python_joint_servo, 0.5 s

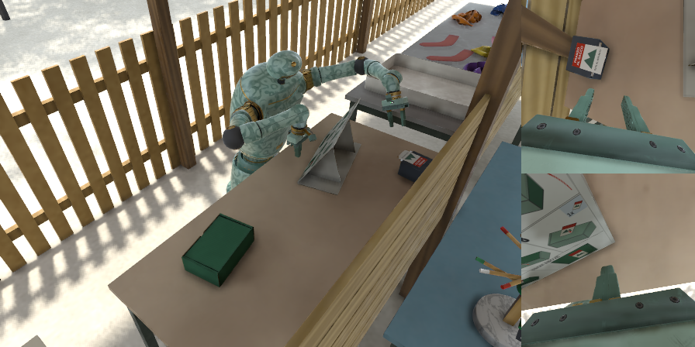R joints 141 58 -99 125 -105 117 28, 446 -236 147, 0 0 -100, 0 -100 0, 0. L joints 128 44 -94 84 -107 82 -76, 701 219 171, 44 -26 -86, -89 1 -46, 50. Torso joints 129. Base. Camera 1200 -1357 1178, -50 58 -65, 77 64 -3
right.servo_j([2.465, 1.004, -1.722, 2.183, -1.840, 2.034, 0.491])
right.gripper.move(0.000)
left.servo_j([2.236, 0.769, -1.642, 1.475, -1.867, 1.432, -1.331])
left.gripper.move(0.050)
torso.move(0.129)
base.move(0.000, 0.000, 0.000)

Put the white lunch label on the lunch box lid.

right.servo_j([2.465, 1.005, -1.722, 2.182, -1.840, 2.033, 0.490])
left.servo_j([2.162, 0.624, -1.583, 1.388, -1.869, 1.298, -1.297])
